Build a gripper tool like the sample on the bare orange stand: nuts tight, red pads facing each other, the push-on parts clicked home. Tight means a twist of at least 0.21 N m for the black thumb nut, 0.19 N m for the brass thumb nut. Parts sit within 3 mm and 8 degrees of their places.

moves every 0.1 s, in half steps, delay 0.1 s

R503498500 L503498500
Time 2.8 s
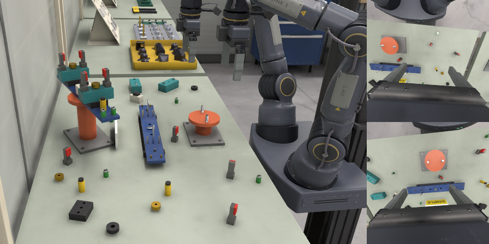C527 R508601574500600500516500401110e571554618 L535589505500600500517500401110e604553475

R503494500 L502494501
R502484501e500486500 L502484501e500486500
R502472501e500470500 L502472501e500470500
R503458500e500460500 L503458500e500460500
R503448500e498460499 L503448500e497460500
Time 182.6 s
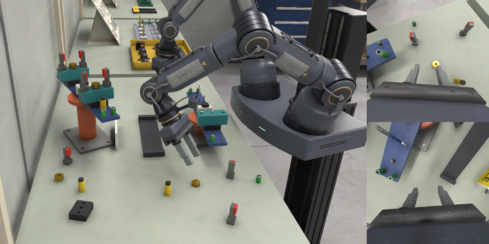C527 R489643602500600500428500431052e538524617 L514656497552581473455500411043e546561500

L498534479486550485500
L500526486490534490500
L504516491495518497500
L507508493
hold
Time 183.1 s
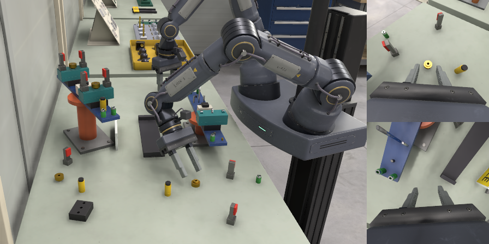C527 R489643603500600500428500431052e538524617 L514664492546570446423501436043e541567507

L501500498
hold
hold
L509510491e499508487
L516520484
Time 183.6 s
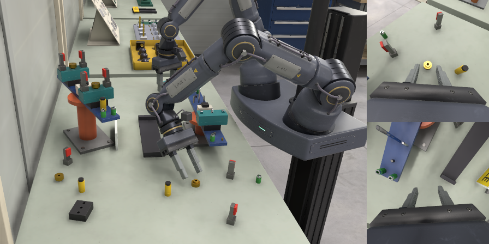C527 R489643602500600500428500431052e538524617 L514664491545571445423500436043e541567507

L516520484
L513514489
L507506493
hold
hold
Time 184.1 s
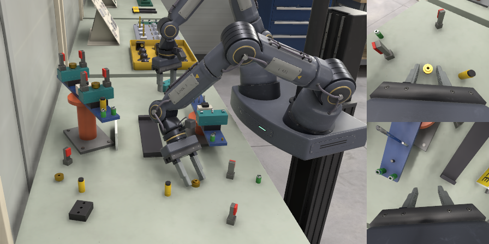C527 R489643602500600500428500431052e537524616 L517668488545571446423500436043e541569504

L502498501500500500460
L502498501500500500460
L502500501500500500460
hold
L503498500500500500469
hold
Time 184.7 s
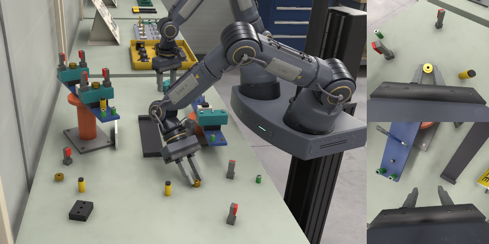C527 R489643602500600500428500431052e537524616 L517668488545571446423500436023e541569504

hold
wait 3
L499490502509500509500
L498482503520500517500
L498484506533500526500
L499492509542500535500
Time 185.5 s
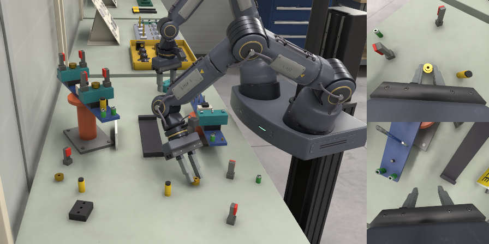C527 R489643602500600500428500431052e537524616 L516666488539579453423500436023e544564501

L498494513547500538500
L500492514548500539500
L501494516548500539500
L504496518551500539500
L506500519551500539500
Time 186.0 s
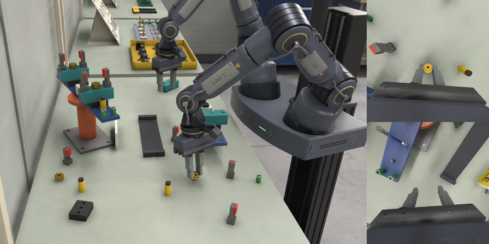C527 R489643602500600500428500431052e537524616 L516665492506600492423500436023e564552482

L504502518550500540500
L502502518550500540500
L500502514548500539500e594580403
L496504512547500538500
L496504509543500533500
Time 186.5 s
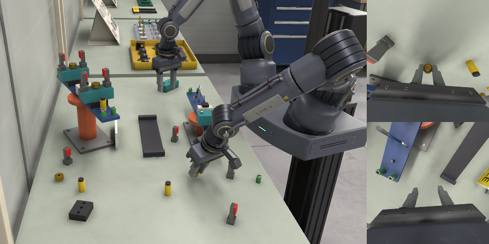C527 R489643602500600500428500431052e537524617 L516666496470588536423500436023e588560459

L497502508535500527500
L498502506525500520500
L499506504513498512500
L500510503
L502510504500500500500
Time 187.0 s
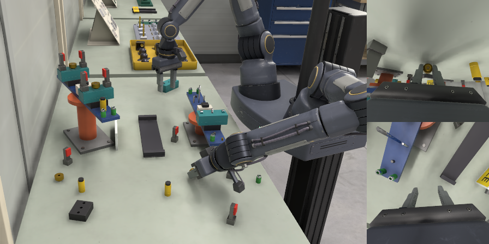C527 R489643602500600500428500431052e538525617 L515667498454570554423500436023e605584446

L500508503
L502504501
L502506501
hold
hold
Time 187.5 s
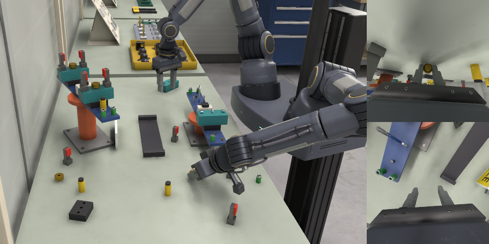C527 R489643602500600500428500431052e538525616 L515668498454570555423500436023e605586446

hold
L502498501500500500500
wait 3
L502498501500500500521
hold
hold
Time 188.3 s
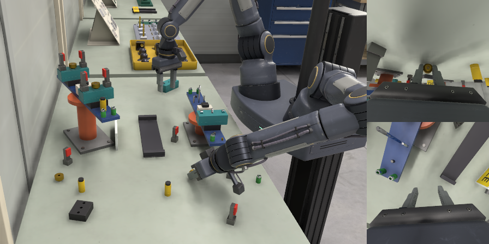C527 R489643602500600500428500431052e538525617 L515668498454570555423500436023e605586446

hold
hold
L500500503
L504494498497500498500
L514482488492500494500
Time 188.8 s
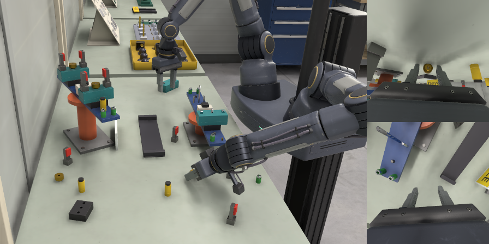C527 R489643602500600500428500431052e538525617 L515668498454570555423500436044e605586446

L518470486483500486500
L512466494468502472500
L500468503457502464500
L493472510452500461500
L488476513449500461500
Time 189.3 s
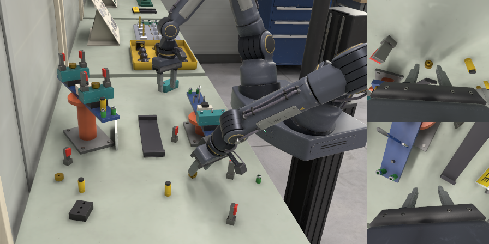C527 R489643602500600500428500431052e538525617 L517661496470588538423501437044e594562456

L484480518447500460500
L483486520449500458500
L483492524447500457500
L484498523449500458500e394526594
L486504520449500458500e395546595
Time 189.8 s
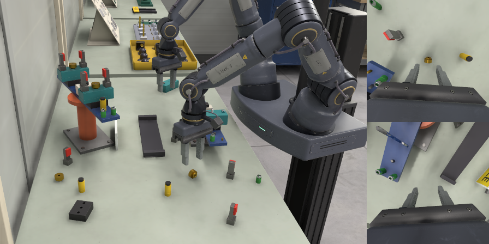C527 R489643602500600500428500431052e538525617 L513657500507599493423501436044e566549484

L492510514449500458500e401560597
L497518510451500462500
L502522504459500468500
L505522496470502476500
L507518493482502484500
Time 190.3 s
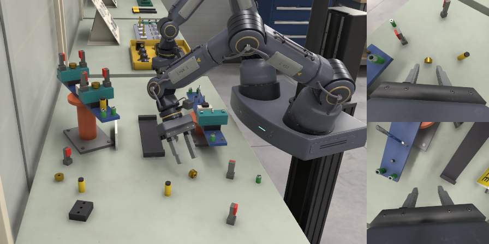C527 R489643603500600500428500431052e538524617 L510660503540578452423500436044e542564508

L507514493
L506508495498500499500
hold
hold
hold
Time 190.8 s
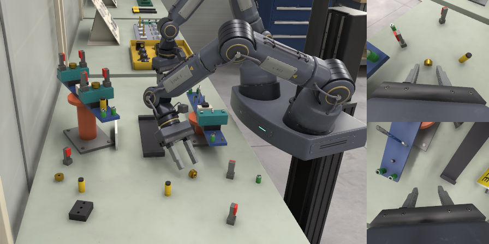C527 R489643602500600500428500431052e538524617 L511664502545571446423500436044e539569512

L507506493
L513514485500498500500
L517516483
L516516484
L511512488
L507510493
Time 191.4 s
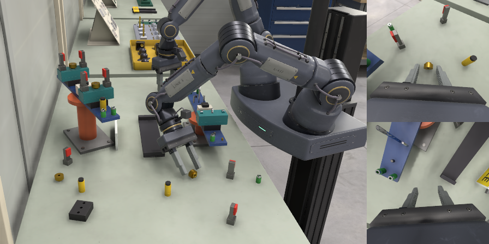C527 R489643602500600500428500431052e538524617 L514667499546571446424500436044e539570510

L505504496
hold
hold
L502498501500500500460
L502500501500500500460
L503500500500500500460
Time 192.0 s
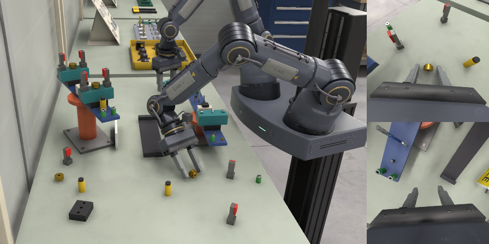C527 R489643602500600500428500431052e538524617 L515668498546571446424500436044e539570509

L503498500500500500460
hold
hold
hold
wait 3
L500490500509500509500
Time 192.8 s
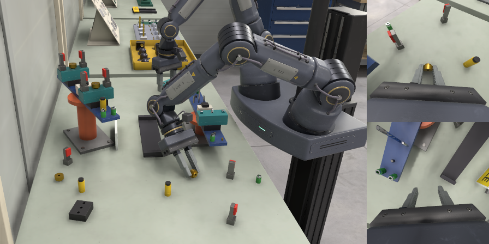C527 R489643602500600500428500431052e538524617 L515668498546571446424500436023e539570509

L499480502520500517500
L500482503531500525500
L500490503540500533500
L502494501547500538500
L502494501550500540500e582460406
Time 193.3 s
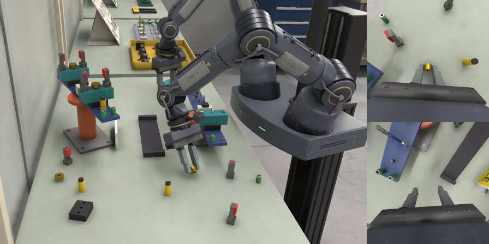C527 R489643602500600500428500431052e538524617 L514665499528590467423500436023e548559498

L503496500550500540500
L504498498548500539500
L505500496548500539500
L504500498550500540500
L503500500550500540500
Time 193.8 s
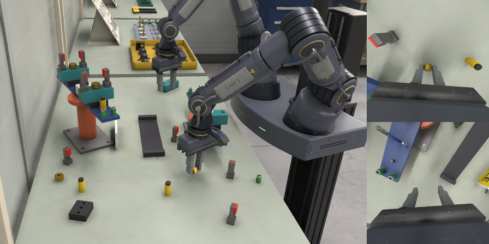C527 R489643602500600500428500431052e538525617 L515665498491599511423500436023e571552475

L502502501548500539500
L500504500547500538500
L499504502543500533500
L498504503533500526500
L498504503525500520500
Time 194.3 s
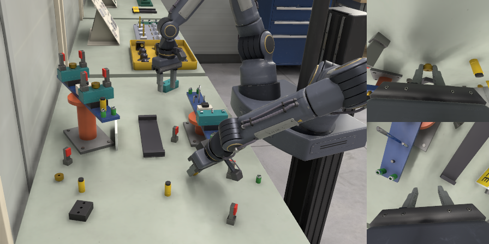C527 R489643602500600500428500431052e538525617 L514666498461578548423501436023e597572451

L499508504513500512500
L502510504
L502510504
L502508501
hold
